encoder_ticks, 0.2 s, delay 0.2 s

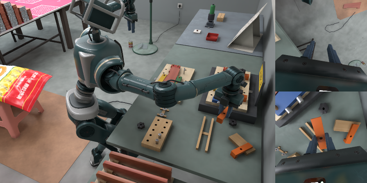R joints 120 68 -120 72 -79 91 -23, 474 -521 891, 2 0 -100, 41 -91 1, 25. L joints 131 78 -103 111 -71 112 -134, 351 379 990, 0 0 -100, -17 98 0, 41. Torso joints 253. Base. Camera -154 -1099 1605, 27 75 -60, 93 -36 -3
3414,2818,682,2867,1150,3080,1790,25,3540,2930,873,3315,1237,3322,529,41,253,0,0,2048

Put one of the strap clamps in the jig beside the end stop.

3409,2732,734,2979,1186,3095,1700,1,3540,2931,873,3316,1237,3321,528,41,254,0,0,2048
